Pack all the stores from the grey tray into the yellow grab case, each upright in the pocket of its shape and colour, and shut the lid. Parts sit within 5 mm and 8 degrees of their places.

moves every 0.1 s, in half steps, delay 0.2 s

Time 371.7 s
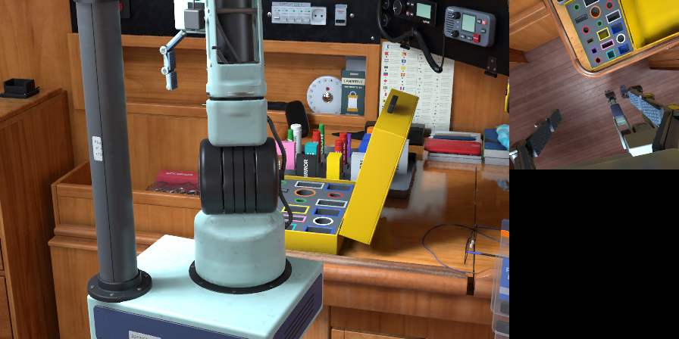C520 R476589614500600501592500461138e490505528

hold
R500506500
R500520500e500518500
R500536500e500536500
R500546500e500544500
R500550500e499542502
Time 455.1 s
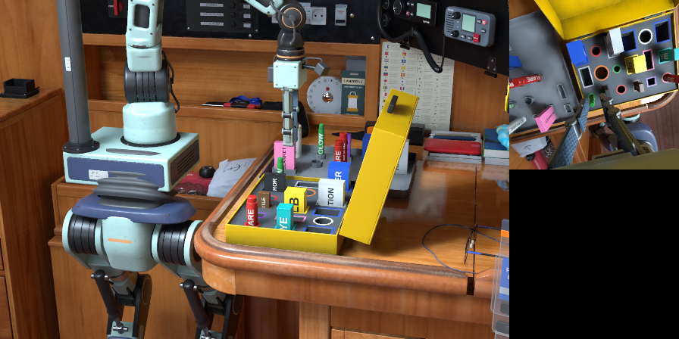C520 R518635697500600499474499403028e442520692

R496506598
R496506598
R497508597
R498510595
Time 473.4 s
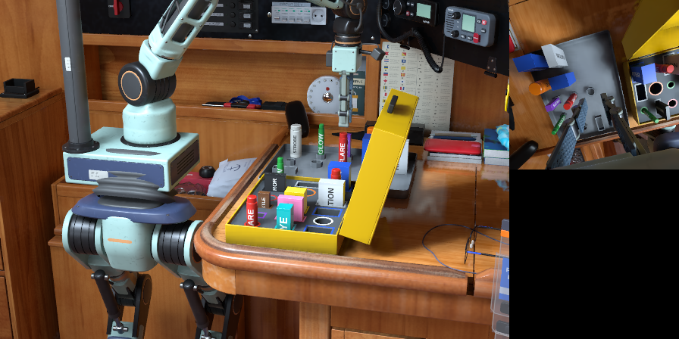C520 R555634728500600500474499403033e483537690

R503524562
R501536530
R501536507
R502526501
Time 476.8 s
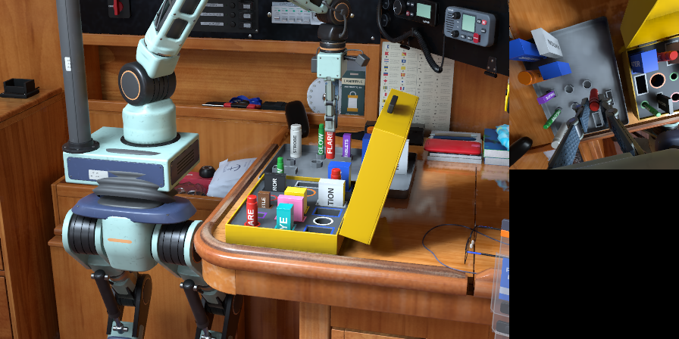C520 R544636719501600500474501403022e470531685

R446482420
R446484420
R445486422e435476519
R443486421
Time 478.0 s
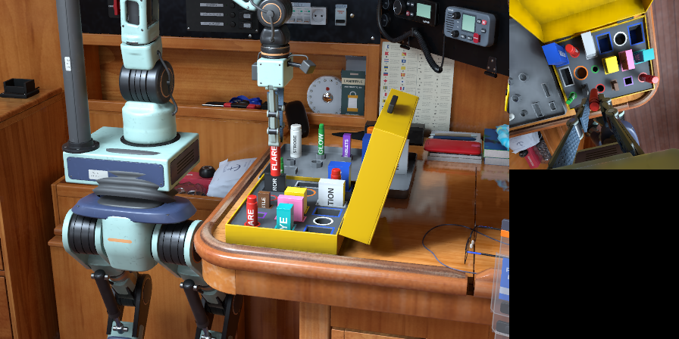C520 R506632669501600500474500403022e434519694

R501532498
R500522500
R499510502
hold
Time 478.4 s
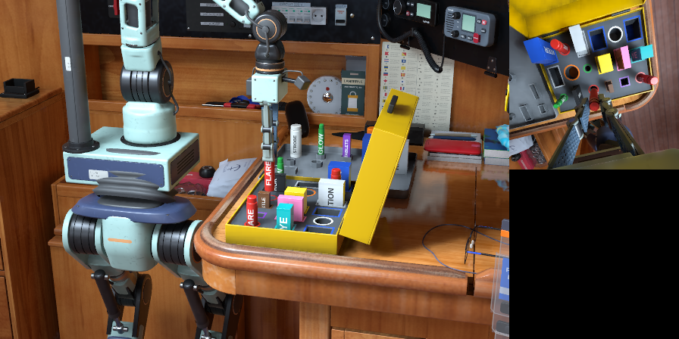C520 R506638668500600500474500403022e435521688

hold
hold
R502504501
R504508502
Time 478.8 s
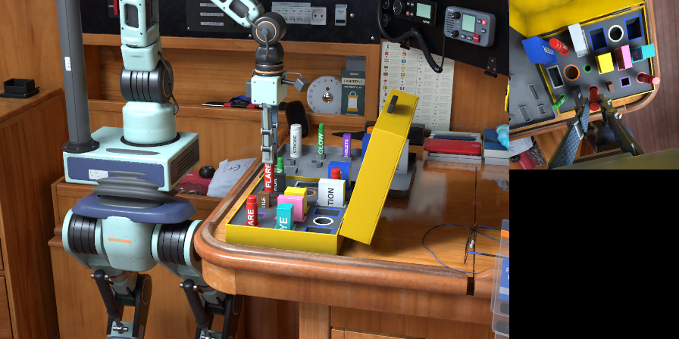C520 R506638668500600500474500403022e435521688

R502516501
R500524500
R500530500
R500532500
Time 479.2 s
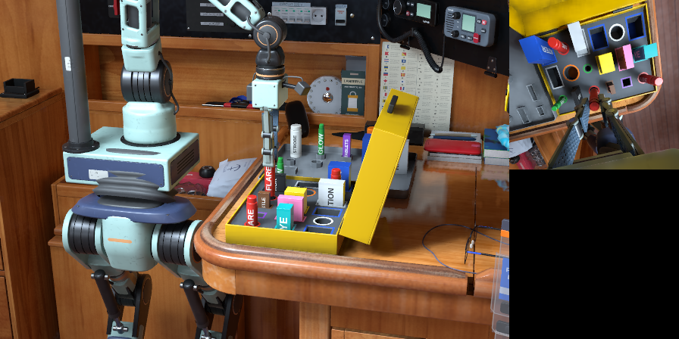C520 R506642668500600500474500403022e436522685

R500534500
R500534500
R501526498
R500516500
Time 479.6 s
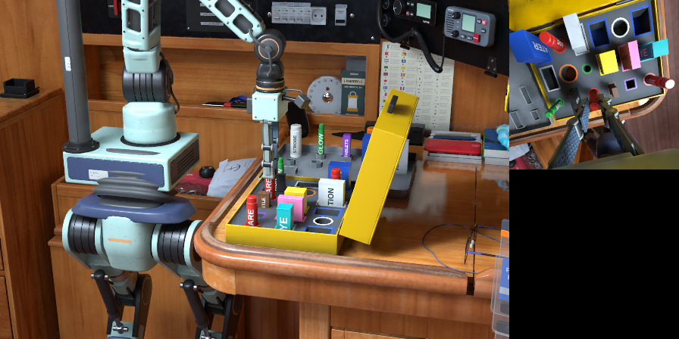C520 R506650668500600500474500403022e439524679

R500508500
hold
hold
R500506500500500500510
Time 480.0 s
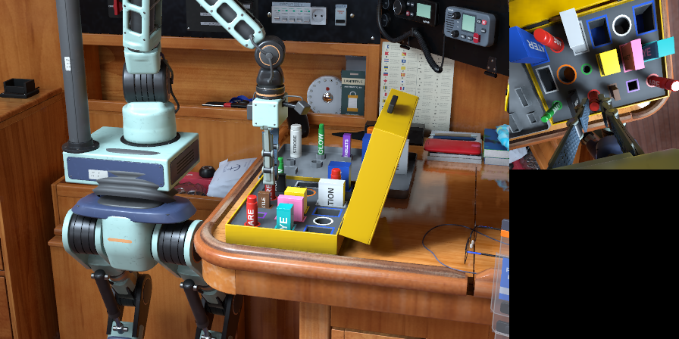C520 R506651668500600500474500403022e440525677

R499506502500500500505
R500504500
hold
R500486500
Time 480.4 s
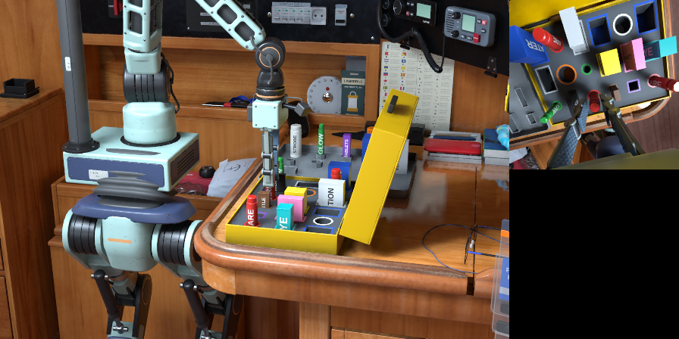C520 R506652668500600500474500403027e440525677

R500464500
R502440505
R505422513e479474570
R512424535e490476580
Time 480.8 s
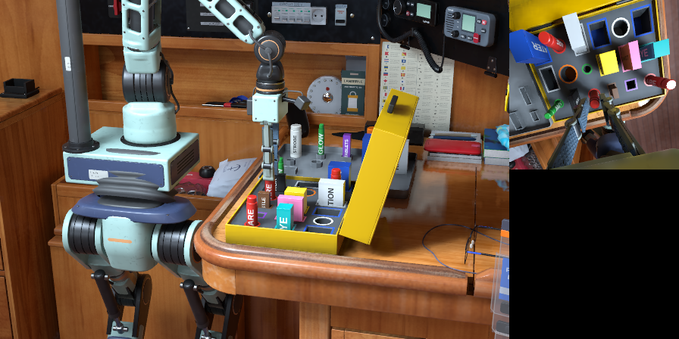C520 R507644669501600500474500403027e437522683

R523438562e504480578
R532460585e513488564
R534480597e518494545
R535496600502500501500
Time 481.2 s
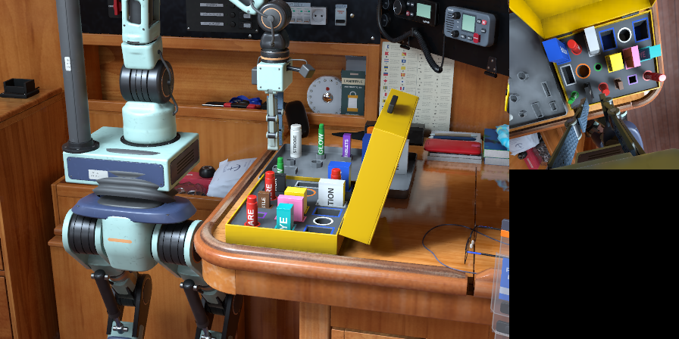C520 R511631681500600499474499403027e437518700

R537502601
R536504598
R538504599
R538506599
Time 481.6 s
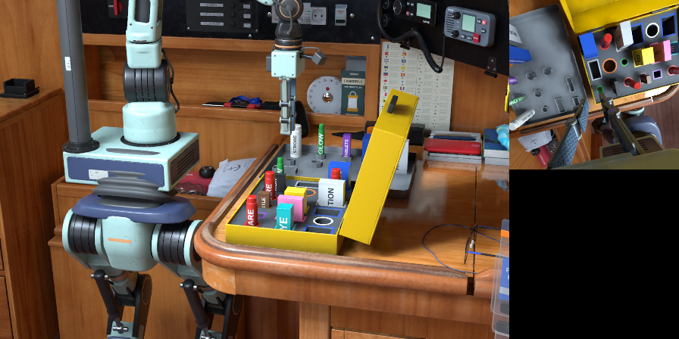C520 R519631703500600499474499403027e443518699

R538506599
R537506601
R539506602
R539506602
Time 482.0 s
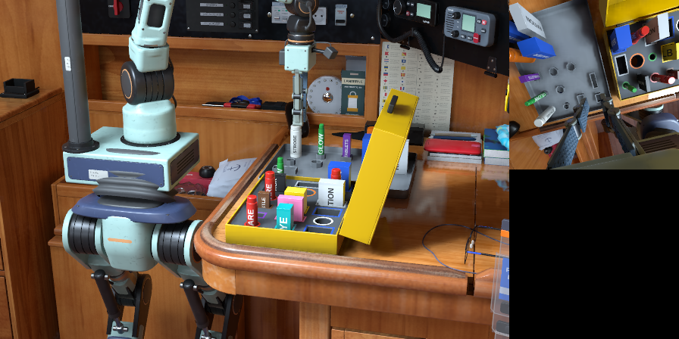C520 R529632727499600500474499403027e456522694

R537504601
R537504601
R537506601
R534512593501500498500e562530542
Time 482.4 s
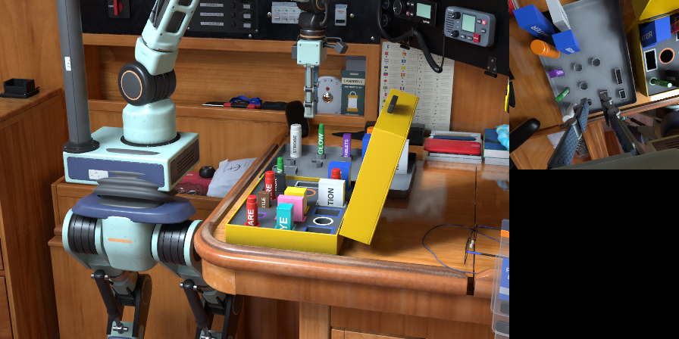C520 R537633749499600500474499403027e474529696

R530516584
R522524560
R512534530
R505536509
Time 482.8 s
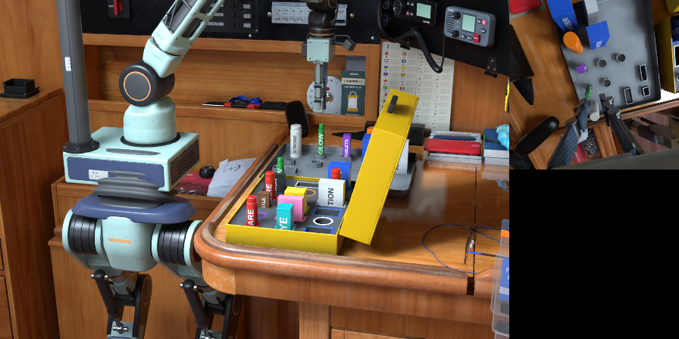C520 R543637764499600499474499404027e487536705

R500528500
R498514499
R498506499
hold
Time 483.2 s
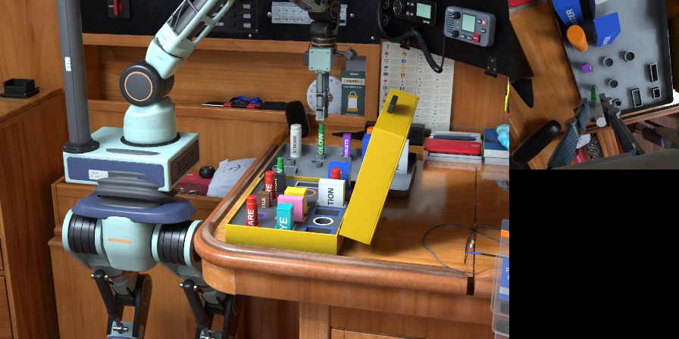C520 R543643765500600500474500403027e490538705

hold
hold
R502512501
R502526501
R502532501
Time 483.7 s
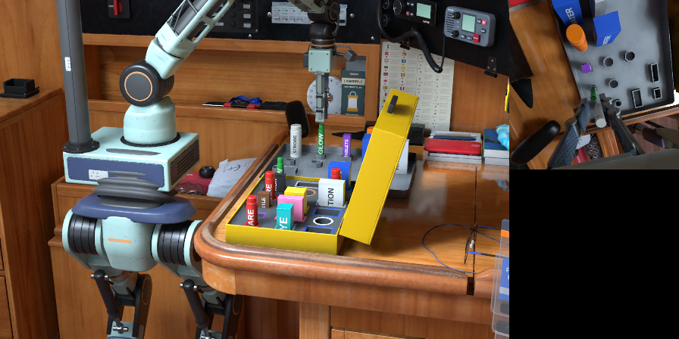C520 R543643765500600500474500403027e490539705

R501530498
R501526498
R500522500
hold
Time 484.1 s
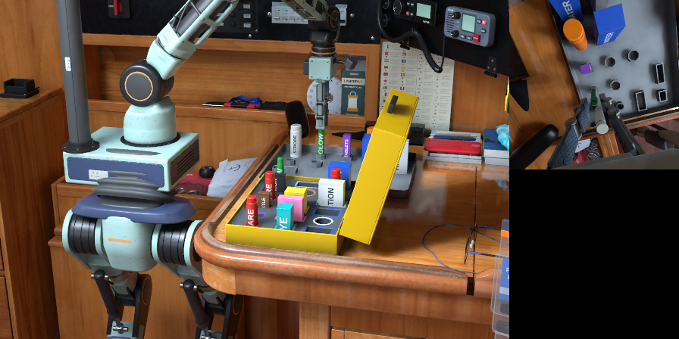C520 R544651765500600500474500403027e493541706

R500504500
R500500500
R500500500500500500483
hold
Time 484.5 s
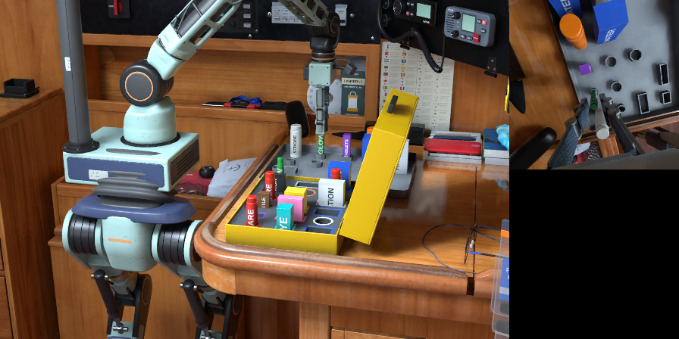C520 R544652765500600500474500403027e494542706

hold
hold
hold
hold
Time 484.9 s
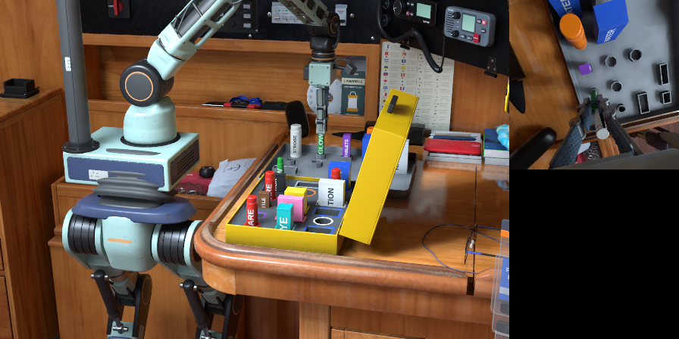C520 R544652765500600500474500403015e494542706

R500488500500500500495
R500466500500500500504
R495454479
R490458444
R484466414
